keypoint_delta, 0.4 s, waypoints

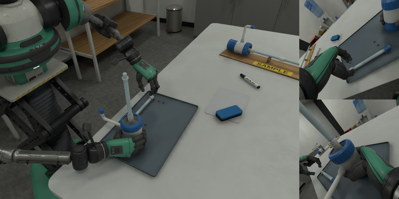R -82 616 582, 34 28 90, 94 -4 -34, 41, tips 16 19 122, 21 77 124, 5 73 125, -11 79 122, -27 84 109. L -37 594 802, 1 100 0, -86 1 51, 31, tips 15 -24 124, 23 -69 126, 7 -70 126, -10 -40 66, -22 -40 59. Base. Camera 667, -3 63 78, 100 4 0

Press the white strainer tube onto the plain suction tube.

R501503499512500495484502506t504545483i499475495m500490497r500493499l499496501 L501510501496499502504499497t501500500m500500500r500500500l500500499 B500500500
